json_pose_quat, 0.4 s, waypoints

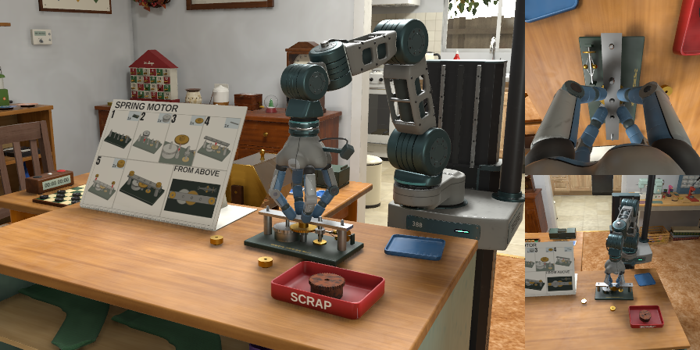R 569 -139 78, 0 0 -100, 65 -76 0, 31, tips 0 -26 156, 24 0 156, 0 24 156, -25 0 156. Base. Camera 1602 384 423, -84 -50 -23, -51 86 -1
{"arm": {"position": [0.569, -0.139, 0.078], "rotation": [0.001, 0.937, 0.348, -0.001], "gripper": 0.031, "thumb": [0.000, -0.026, 0.156], "index": [0.024, 0.000, 0.156], "middle": [0.000, 0.024, 0.156], "ring": [-0.025, 0.000, 0.156]}, "base": [0.000, 0.000, 0.000]}

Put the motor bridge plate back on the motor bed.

{"arm": {"position": [0.569, -0.139, 0.079], "rotation": [-0.001, 0.936, 0.353, 0.003], "gripper": 0.046, "thumb": [0.000, -0.034, 0.157], "index": [0.034, 0.000, 0.157], "middle": [0.000, 0.034, 0.157], "ring": [-0.034, 0.000, 0.157]}, "base": [0.000, 0.000, -0.001]}
